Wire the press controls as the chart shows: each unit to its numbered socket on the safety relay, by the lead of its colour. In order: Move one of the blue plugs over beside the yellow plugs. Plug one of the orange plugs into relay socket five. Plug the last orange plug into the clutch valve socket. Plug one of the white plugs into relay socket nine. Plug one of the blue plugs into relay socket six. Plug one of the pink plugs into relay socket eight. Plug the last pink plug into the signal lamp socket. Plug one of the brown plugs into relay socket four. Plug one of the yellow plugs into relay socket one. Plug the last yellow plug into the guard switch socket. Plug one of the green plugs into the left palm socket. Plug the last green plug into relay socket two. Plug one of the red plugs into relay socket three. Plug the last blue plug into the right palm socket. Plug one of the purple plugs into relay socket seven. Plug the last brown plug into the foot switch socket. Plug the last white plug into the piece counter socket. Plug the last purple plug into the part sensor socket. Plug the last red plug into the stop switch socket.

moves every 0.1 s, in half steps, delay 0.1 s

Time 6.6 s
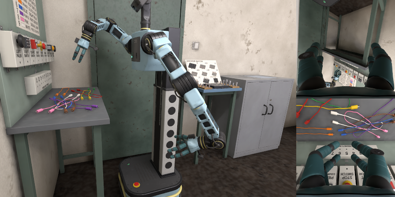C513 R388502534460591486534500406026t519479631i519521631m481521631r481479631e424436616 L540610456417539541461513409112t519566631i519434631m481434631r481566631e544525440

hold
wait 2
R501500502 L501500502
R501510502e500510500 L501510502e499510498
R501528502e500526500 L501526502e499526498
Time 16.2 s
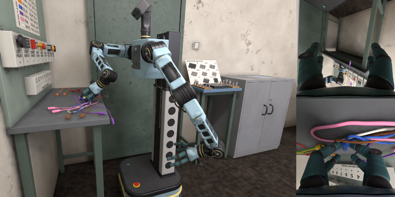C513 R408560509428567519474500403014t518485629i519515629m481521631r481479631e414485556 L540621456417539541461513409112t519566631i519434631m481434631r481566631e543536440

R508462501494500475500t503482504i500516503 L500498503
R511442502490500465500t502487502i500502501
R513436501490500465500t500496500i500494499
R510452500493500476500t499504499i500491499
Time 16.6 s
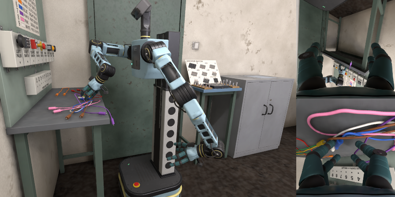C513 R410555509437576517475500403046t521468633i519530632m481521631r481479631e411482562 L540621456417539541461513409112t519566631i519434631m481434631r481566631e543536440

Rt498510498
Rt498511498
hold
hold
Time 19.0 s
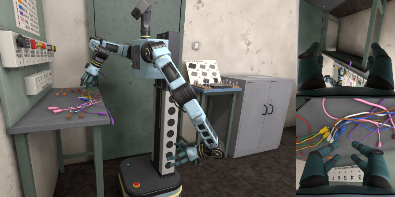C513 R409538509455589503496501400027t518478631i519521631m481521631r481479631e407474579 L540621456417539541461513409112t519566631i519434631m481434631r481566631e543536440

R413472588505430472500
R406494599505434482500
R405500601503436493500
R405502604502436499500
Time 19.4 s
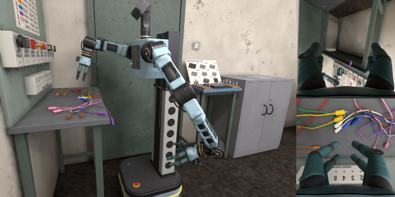C513 R395530523474596489538500408027t518478631i519521631m481521631r481479631e407475606 L540621456417539541461513409112t519566631i519434631m481434631r481566631e544536441

R406502606501436502500
R406502606501434502500
R406504603501434504500e534516562
R404520597496438505500
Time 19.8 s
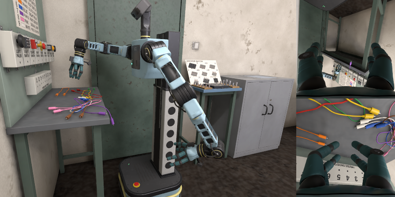C513 R378531541481596480571499430027t518478631i519521631m481521631r481479631e413481625 L540621456417539541461513409112t519566631i519434631m481434631r481566631e544536440

R405538587490442510500
R408564567482450513500
R410584546476458515500
R407592521469472515500
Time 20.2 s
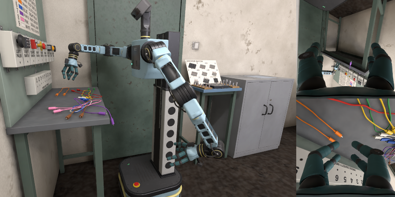C513 R361537556487594468592499460027t518478631i519521631m481521631r481479631e418486632 L540621456417539541461512409112t519566631i519434631m481434631r481566631e543536440

R409584503469486515500
R436558496476496512500
R468528496
hold
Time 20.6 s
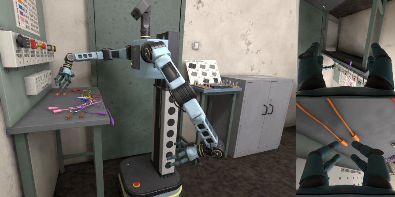C513 R345552558486585450596499472027t518478631i519521631m481521631r481479631e415495629 L540621456417539541461513409112t519566631i519434631m481434631r481566631e543536440

hold
hold
hold
hold
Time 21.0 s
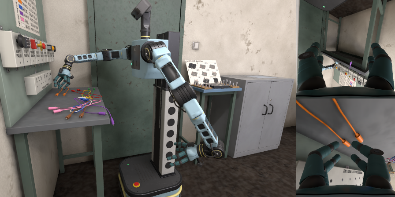C513 R344552558485585449596500472027t518478631i519521631m481521631r481479631e415495629 L540621456417539541461513409112t519566631i519434631m481434631r481566631e543536440

R503498498
hold
R503498498
hold
hold
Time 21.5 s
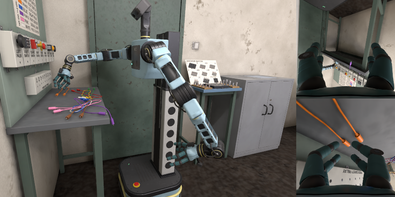C513 R345552557485585449596500472027t518478631i519521631m481521631r481479631e415495629 L540621456417539541461513409112t519566631i519434631m481434631r481566631e543536440

hold
R498508487490500502500
R494518470479502505500e499514496
R492524461471502508500e498524494
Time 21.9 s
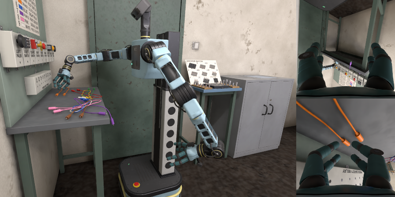C513 R344553556484583446596500472027t518478631i519521631m481521631r481479631e415495629 L540621456417539541461513409112t519566631i519434631m481434631r481566631e543536440

R491526460470504509500e502526496
R491526463471504511500
R491526467475504510500
R495524479483502507500
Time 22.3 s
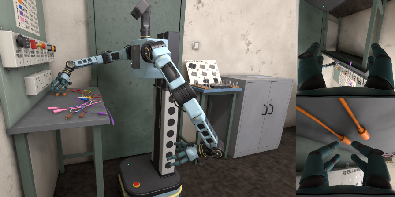C513 R342558548479571433595500470027t518478631i519521631m481521631r481479631e415500627 L540621456417539541461513409112t519566631i519434631m481434631r481566631e544536441

R499522491
R502514499
hold
hold
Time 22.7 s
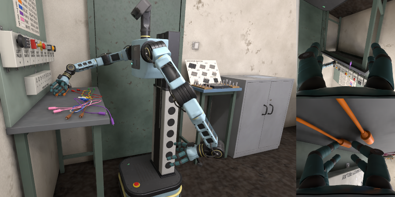C513 R342561546477567429595500469026t518478631i519521631m481521631r481479631e415503626 L540621456417539541461513409112t519566631i519434631m481434631r481566631e544536441

hold
R501502502t500511500i500490500m500489500r500511500
R501498502t500506498i500490497m500491497r500510497
Rt500515494i500475490m500477490r500524490
R500500500500500500500t500522488i500464478m500467479r500533479
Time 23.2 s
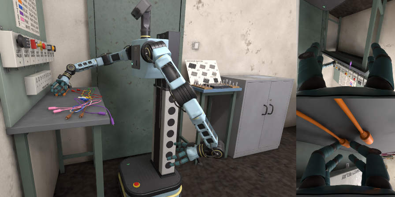C513 R342561546477567429595500469014t518485630i519515631m481513630r481487630e415503626 L540621456417539541461513409112t519566631i519434631m481434631r481566631e544536441

R501506502t500518492i500474486m500476487r500524487
R501510502t500511496i500484493m500490496r500510496
R503516500t500510497i500485494m500491497r500509497
R503518500t501512496i500481491m500487494r500513494
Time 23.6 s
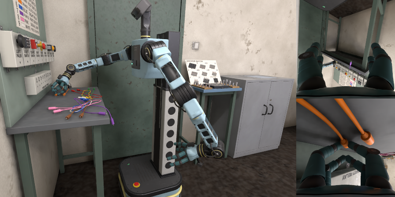C513 R342561546477567429595500469009t518487629i519512629m481506627r481495627e415504626 L540621456417539541461512409112t519566631i519434631m481434631r481566631e544536441

R501520502t501515493i500477488m500483490r500517490
Rt501518491i500474485m500480487r500520487
Rt500520490i500470481m500477484r500523484
R501518502t500522489i500467478m500474482r500526482
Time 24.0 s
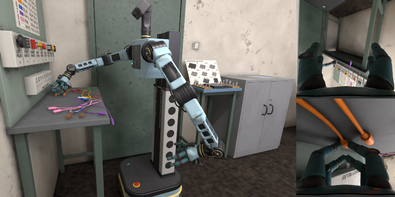C513 R342561546477567429595500469008t518487629i519511629m481505627r481495627e415504626 L540621456417539541461512409112t519566631i519434631m481434631r481566631e544536441

R501506502r500525482
R502492503
R505476511
R509462523
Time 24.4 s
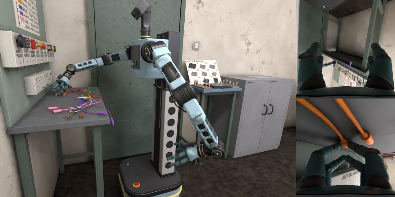C513 R342561546477567430595500469008t518487629i519511629m481505627r481495627e415504626 L540621456417539541461513409112t519566631i519434631m481434631r481566631e544536441

R520456539500502500500t500516493i500473485m500481489r500519488
R535462549500504500500t500511496i500482491m500489494r500511494
R557480546500510500500t500509497i500484493m500491496r500509496
R580498537500518500500t500512496i500480490m500487493r500513493
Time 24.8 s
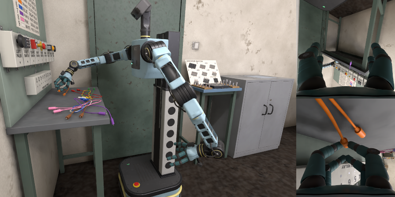C513 R346554553476567430594500467009t518487629i519512629m481505627r481495627e419500633 L540621456417539541461513409112t519566631i519434631m481434631r481566631e544536441

R596510528499524498500t500515493i500476487m500483490r500517490
R598512521497524500500t500517491i500472483m500480487r500520487
R578518513497518500500t500519490i500469480m500477484r500523484
R555524508497512500500t500521489i500466477m500474482r500526481
